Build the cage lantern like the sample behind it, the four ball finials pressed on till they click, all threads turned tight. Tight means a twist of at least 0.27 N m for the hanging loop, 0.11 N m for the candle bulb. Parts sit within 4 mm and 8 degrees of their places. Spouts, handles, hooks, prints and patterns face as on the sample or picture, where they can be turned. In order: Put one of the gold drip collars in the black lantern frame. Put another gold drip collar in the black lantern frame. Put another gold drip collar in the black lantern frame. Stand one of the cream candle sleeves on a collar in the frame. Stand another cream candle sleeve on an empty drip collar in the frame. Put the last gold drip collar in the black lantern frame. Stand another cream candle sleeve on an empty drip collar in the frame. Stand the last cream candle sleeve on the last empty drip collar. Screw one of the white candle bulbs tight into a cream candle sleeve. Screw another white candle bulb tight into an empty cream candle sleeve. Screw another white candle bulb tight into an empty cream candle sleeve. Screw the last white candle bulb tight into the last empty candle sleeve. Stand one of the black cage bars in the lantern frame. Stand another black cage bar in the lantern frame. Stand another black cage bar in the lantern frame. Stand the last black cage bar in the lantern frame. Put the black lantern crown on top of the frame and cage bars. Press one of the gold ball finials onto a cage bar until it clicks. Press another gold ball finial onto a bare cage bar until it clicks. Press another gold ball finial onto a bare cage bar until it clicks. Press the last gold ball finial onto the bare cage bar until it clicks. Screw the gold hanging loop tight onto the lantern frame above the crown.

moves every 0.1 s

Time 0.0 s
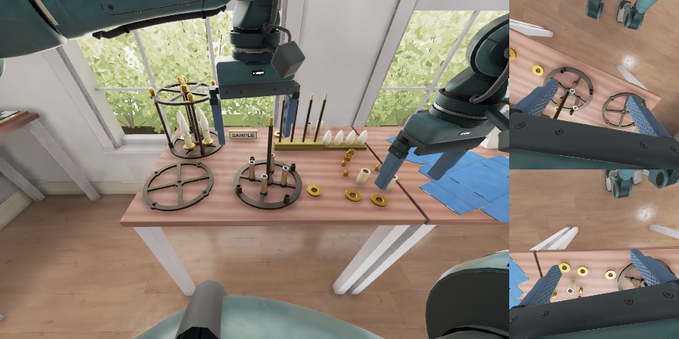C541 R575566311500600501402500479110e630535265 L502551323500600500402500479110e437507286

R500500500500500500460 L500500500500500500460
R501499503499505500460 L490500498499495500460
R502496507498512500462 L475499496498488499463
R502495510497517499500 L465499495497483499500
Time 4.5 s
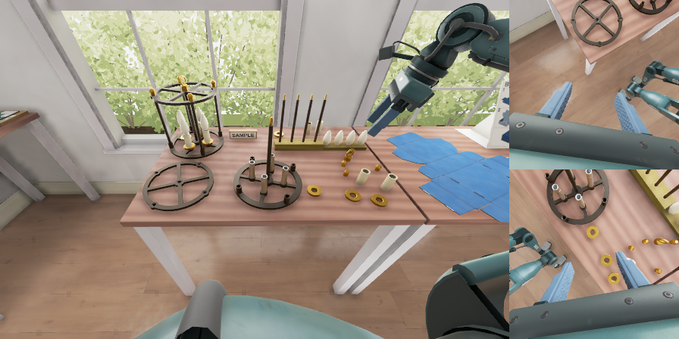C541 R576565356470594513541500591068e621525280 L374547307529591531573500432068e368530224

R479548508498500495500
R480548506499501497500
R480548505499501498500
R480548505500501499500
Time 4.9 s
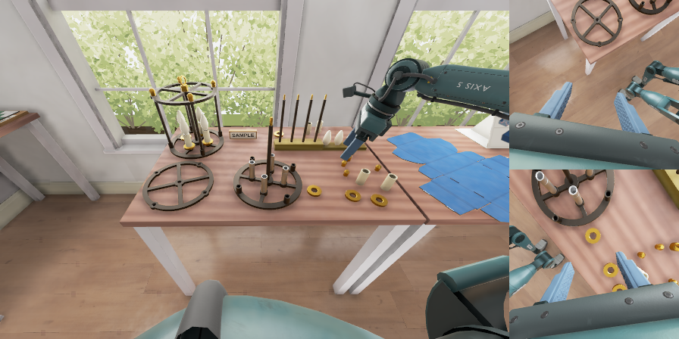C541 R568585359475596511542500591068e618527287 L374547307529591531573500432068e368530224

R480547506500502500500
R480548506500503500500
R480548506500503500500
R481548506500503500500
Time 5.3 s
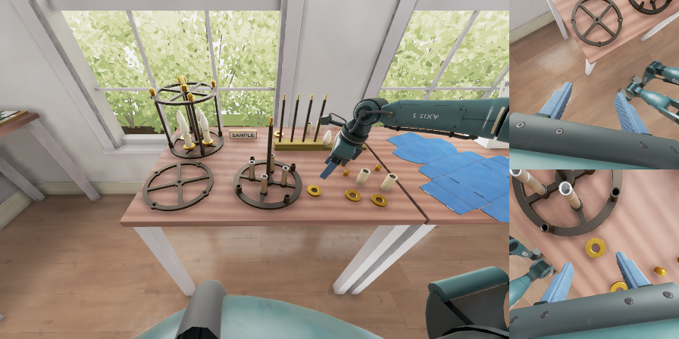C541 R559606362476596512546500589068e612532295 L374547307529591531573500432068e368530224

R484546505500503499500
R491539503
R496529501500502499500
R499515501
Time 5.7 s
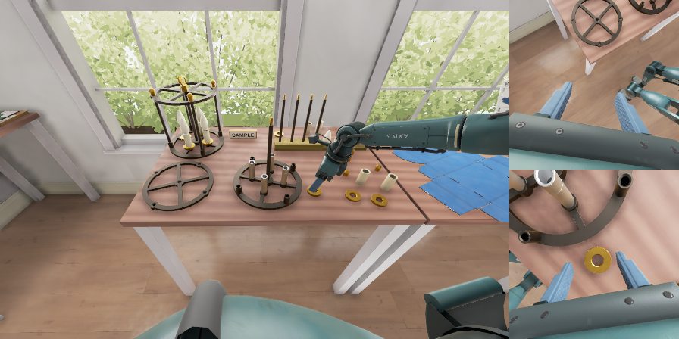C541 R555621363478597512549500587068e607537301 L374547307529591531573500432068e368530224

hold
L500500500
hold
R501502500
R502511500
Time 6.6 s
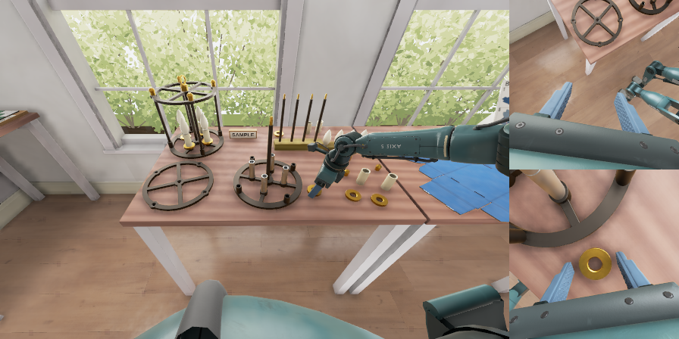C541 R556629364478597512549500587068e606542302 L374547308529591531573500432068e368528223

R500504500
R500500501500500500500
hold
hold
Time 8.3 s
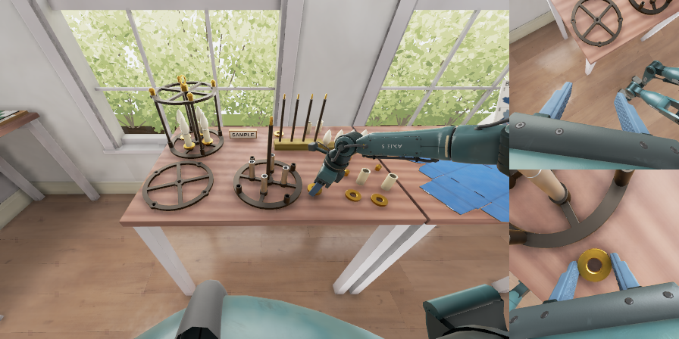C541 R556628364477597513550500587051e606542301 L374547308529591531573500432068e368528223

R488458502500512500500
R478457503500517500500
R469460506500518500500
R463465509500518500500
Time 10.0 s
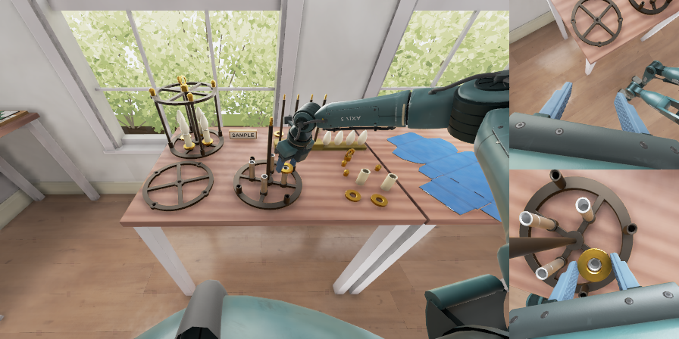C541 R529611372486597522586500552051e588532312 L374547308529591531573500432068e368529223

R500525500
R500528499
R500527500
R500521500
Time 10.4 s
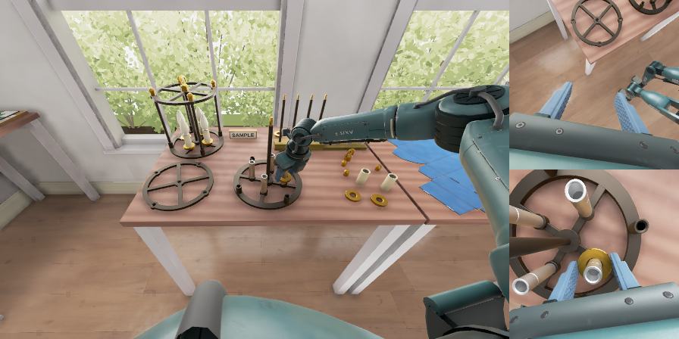C541 R529622372486597522586500552051e586538314 L374547308529591531573500432068e368529223

R500516500
R500508500
hold
hold
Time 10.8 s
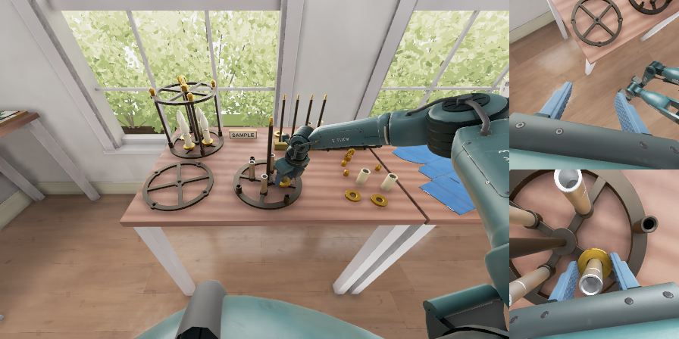C541 R529626372486597522586500552051e585540314 L374547308529591531573500432068e368529223

R500500499500500500517
hold
hold
hold
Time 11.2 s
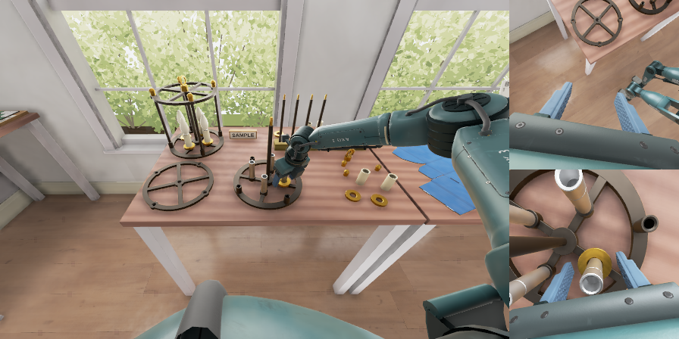C541 R529626372486596522586500552068e585540314 L374547308529591531573500432068e368529223

R500498500
R500485501
R501471500500498500500
R505459497499493499500e511479493
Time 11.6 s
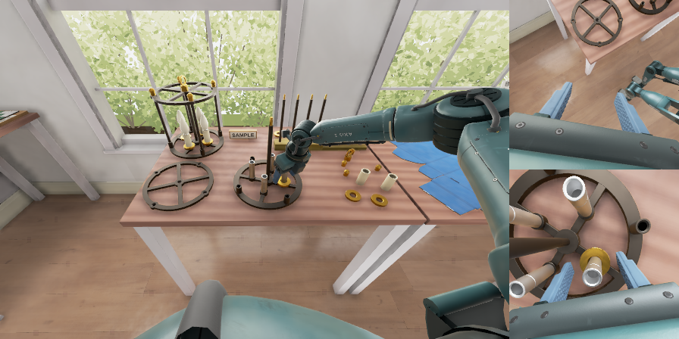C541 R529620372486596522585500552068e587537313 L374547308529591531573500432068e368529223

R512456493498488498500e516479490
R526467487497488498500e525484485
R539484481496492497500
R547498479496495497500
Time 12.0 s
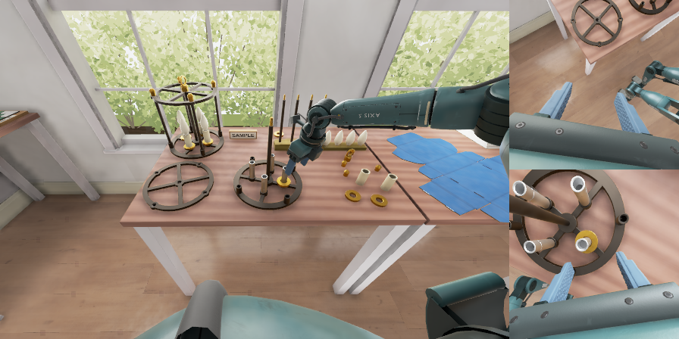C541 R537607368486597517577500564068e597530307 L374547308529591531573500432068e369529223

R549505482496497497500
R551508486495497496500
R553507490495495495500
R554506493496494495500
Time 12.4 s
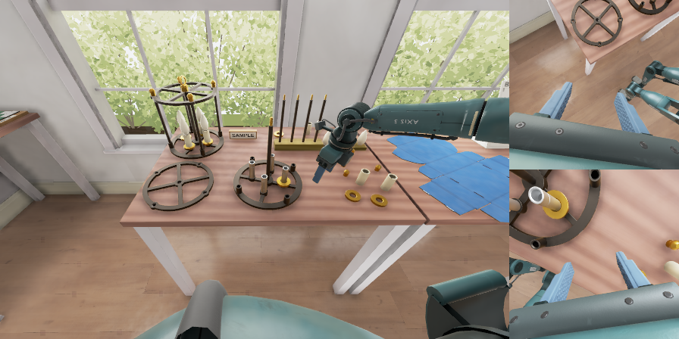C541 R561609360491599510572500569068e609533298 L374547308529591531573500432068e368529223

R554506495496493496500
R553506495496493496500
R552507494497492496500
R551507492498492497500
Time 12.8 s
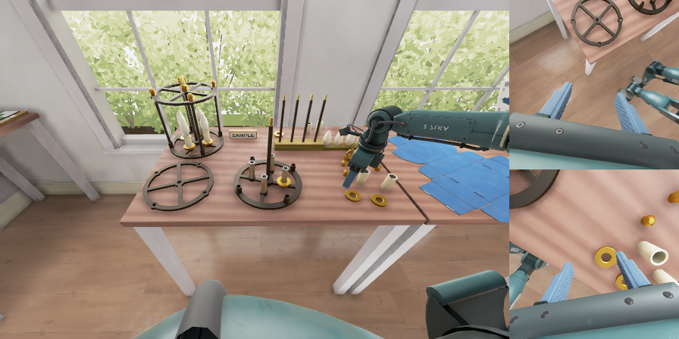C541 R584612357495600504564500577068e617536291 L374547308529591531573500432068e368529223

R551508491499492498500
R551512490499491498500
R547516491499490498500
R534520493499492497500
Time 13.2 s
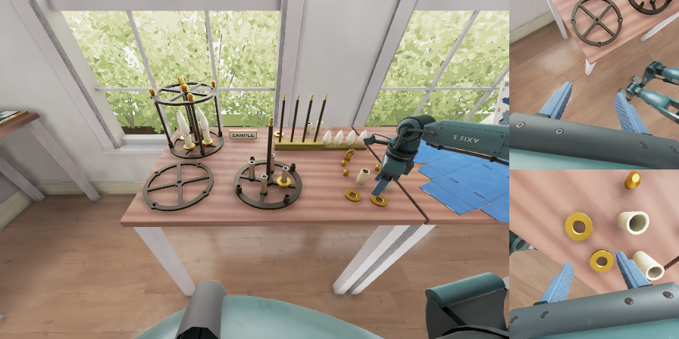C541 R606617353498600501554500584068e622540283 L374547308529591531573500432068e368529223

R518521496499494497500
R507514499
hold
R500500500500500500500
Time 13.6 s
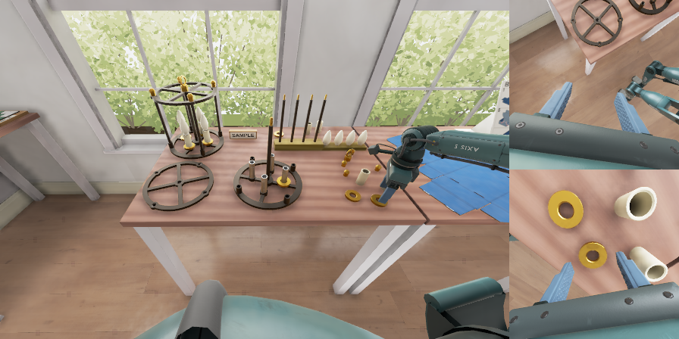C541 R611623352500600500549500587068e622541283 L374547308529591531573500432068e368529223

hold
R500502500
R500509499
R500517497
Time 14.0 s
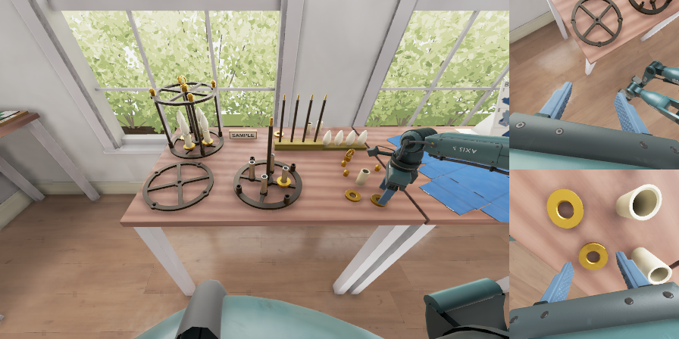C541 R611625352500600500549500587068e622542284 L374547308529591531573500432068e368529223

R499519498e499508503
R499516499
R500509500
hold
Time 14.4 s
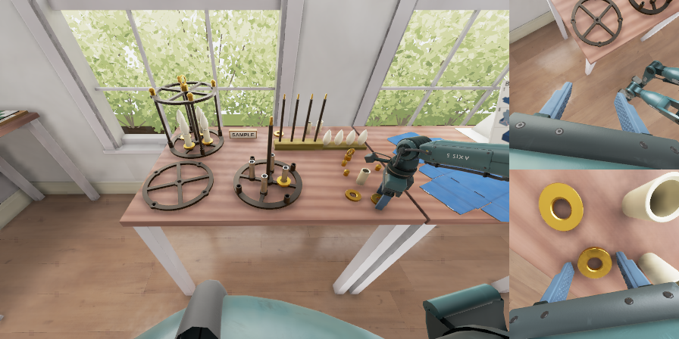C541 R610630351500600500549500587068e621544285 L374547308529591531573500432068e368528223

hold
hold
R500500500500500500478
hold
hold
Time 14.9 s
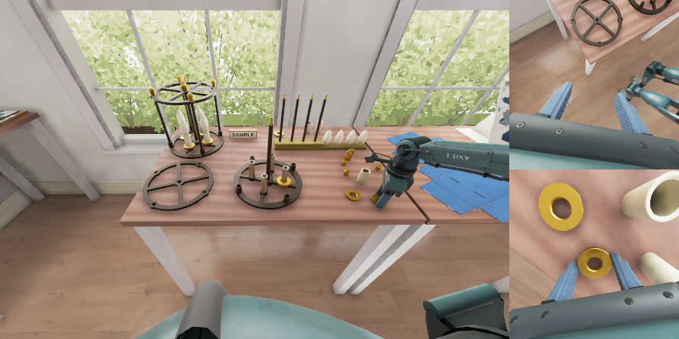C541 R611630351500600500549500587051e621544285 L374547308529591531573500432068e368528223

hold
hold
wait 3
R493488500500498500500
R484475500500495500500
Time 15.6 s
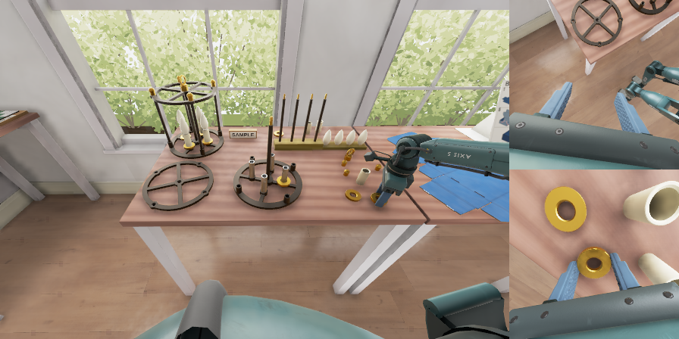C541 R608627351500600500547500588051e622543284 L374547308529591531573500432068e368529223

R471470499500492500500
R460471498499488501500
R453474498499486501500
R450476498500485500500
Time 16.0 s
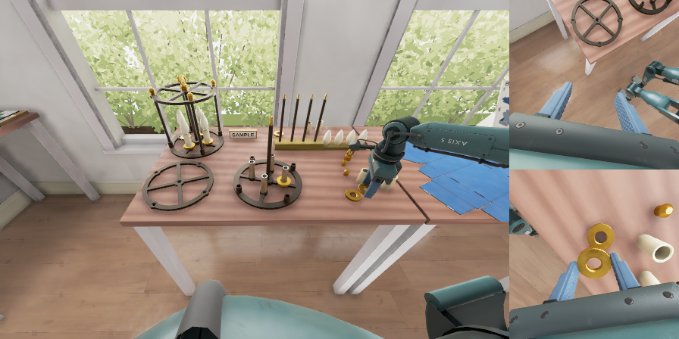C541 R591615351500600500531500595051e621540285 L374547308529591531573500432068e368528223

R450479497500485500500
R449481496500485500500
R449484496499485500500e484489519
R448485496499485500500e480488522
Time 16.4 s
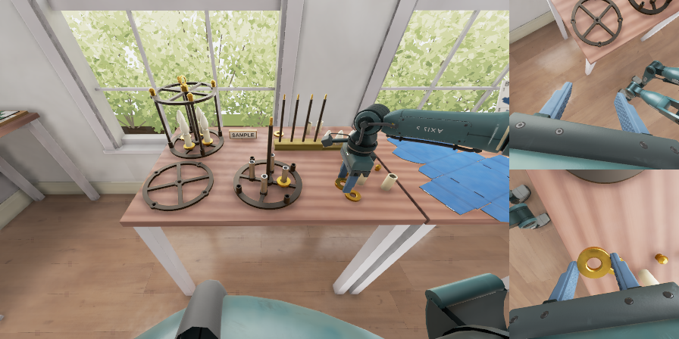C541 R569607350500600500508500600051e616537292 L374547308529591531573500432068e368529223

R448487496500486500500e478489522
R448489496500486500500
R448490496500485499500
R448491496500485499500
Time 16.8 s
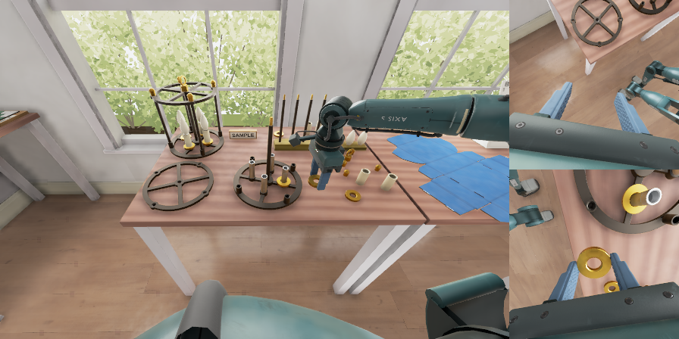C541 R550603348501600500489500599051e605533302 L374547308529591531573500432068e368529223

R447491497500485500500
R447491499500484500500e462492522
R447492504500484500500e458492521
R449494510501483500500
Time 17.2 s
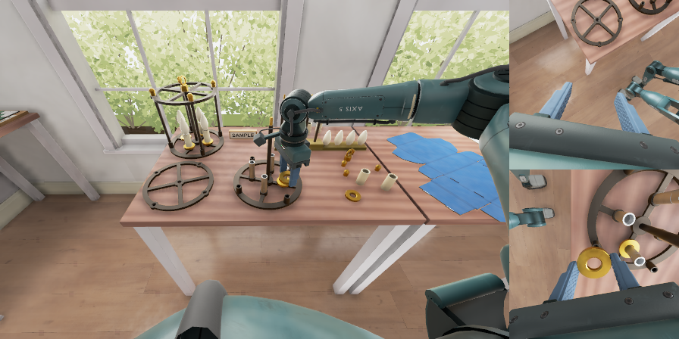C541 R524599349502600500463500593051e589530311 L374547308529591531573500432068e368529223

R456500521500483501500
R465505531500485502500
R478513528
R490518518
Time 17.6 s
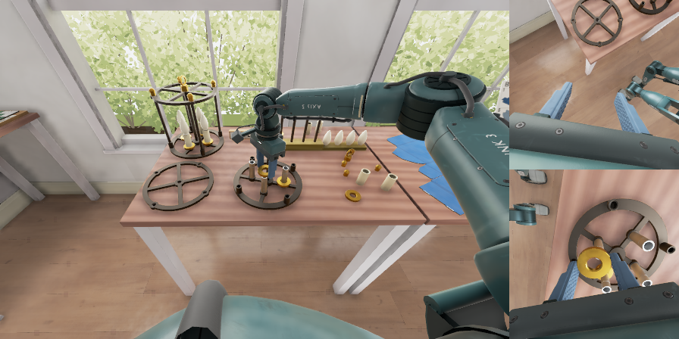C541 R511603359500600500448500586051e572533317 L374547308529591531573500432068e369529223

R498514509
hold
hold
hold
R500505501
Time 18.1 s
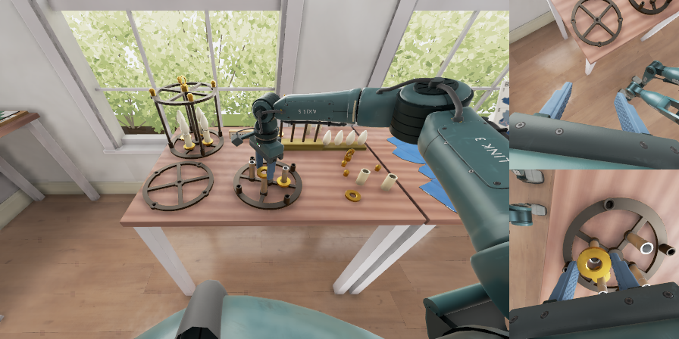C541 R511605361500600501448500586051e570536318 L374547308529591531573500432068e368529223

R500511502500500501500
R500513501
R500513501
R500519500
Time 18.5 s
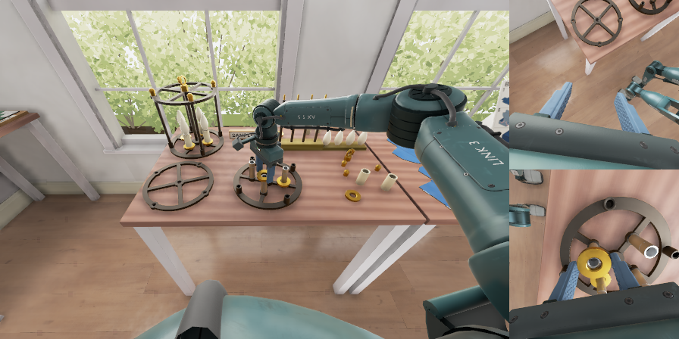C541 R511610361499600500449499586051e570538318 L374547308529591531573500432068e368529223

R500526500
R499529500
R500528500
R500523500
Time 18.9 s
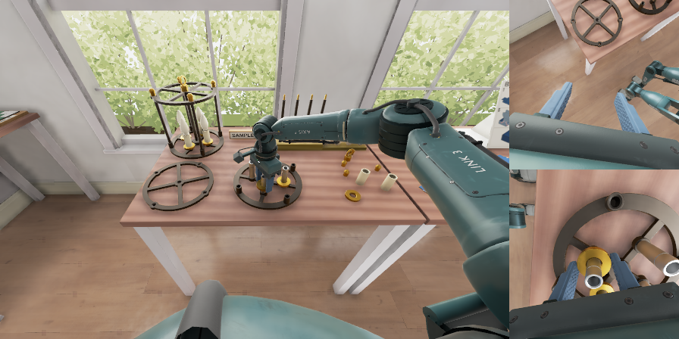C541 R511622361500600500449499586051e568544319 L374547308529591531573500432068e368529223

R500517500
R500509500
hold
hold
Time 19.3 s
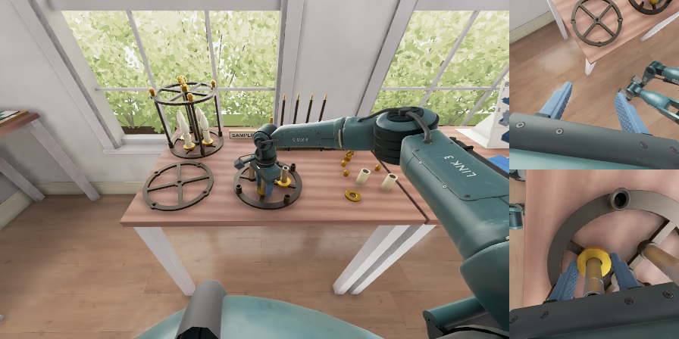C541 R511627361500600501449499586051e567547319 L374547308529591531573500432068e368529223

R499500500500500500517
hold
hold
hold
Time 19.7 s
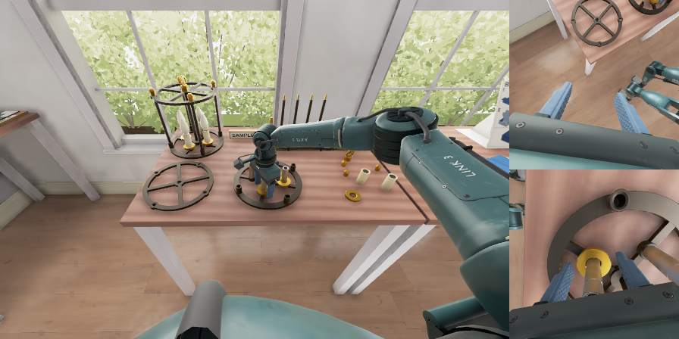C541 R510627361500600501449499586068e567547319 L374547308529591531573500432068e368529223

R501497500
R501484500500499500500
R501470500500497500500e505480499 Le500500500
R503460498501492499500
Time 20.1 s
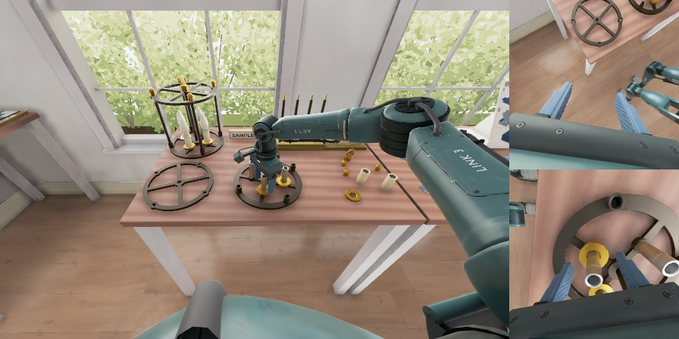C541 R511618361500600501446499584068e568543319 L374547308529591531573500432068e368529223

R509458493502487497500
R521463484502491495500
R533471478503498494500
R544484481504504494500
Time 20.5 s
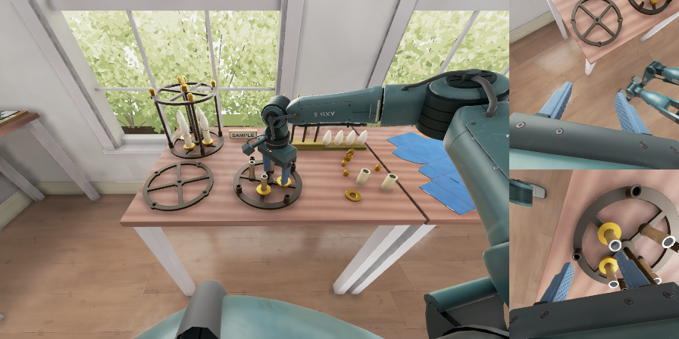C541 R521603354506600506438499578068e578532316 L374547308529591531573500432068e368529223

R551494489504507494500
R554503500503507495500
R554506508502505496500
R554508509501503496500
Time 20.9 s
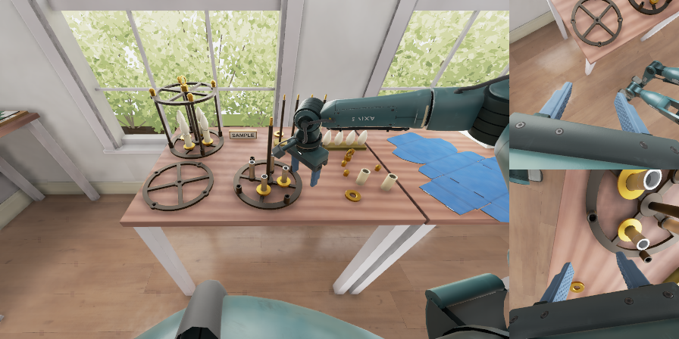C541 R544604354514599510445499583068e594531309 L374547308529591531573500432068e368529223

R554508508502502496500e527501483
R555508506
R554507505501501498500
R554509504501501498500
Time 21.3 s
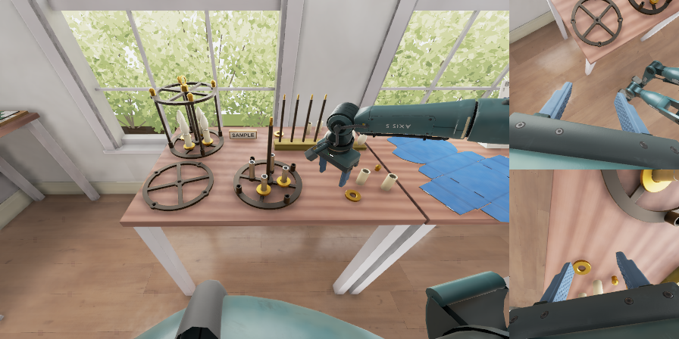C541 R568608357518598511447500585068e606533300 L374547308529591531573500432068e368529223

R553511503501500498500
R551516503501500498500
R546522502501501497500
R531526501501502498500
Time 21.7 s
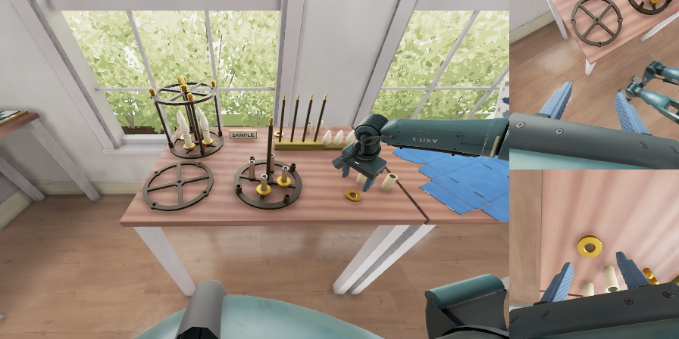C541 R588615358521597512447500585068e615537292 L374547308529591531573500432068e368529223

R516526500501502498500
R505517501
hold
hold
